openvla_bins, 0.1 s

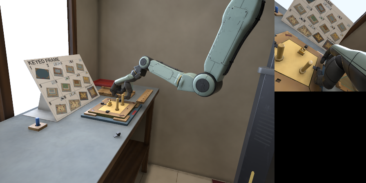R -99 43 1064, -14 95 30, -93 -22 29, 13, tips 22 34 129, 23 79 131, 8 52 89, -13 48 80. Base. Camera 374, 7 -96 -28

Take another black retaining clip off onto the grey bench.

128 131 129 128 128 128 29 128 128 128 128 128 128 128 128 128 128 128 128 128 128 128
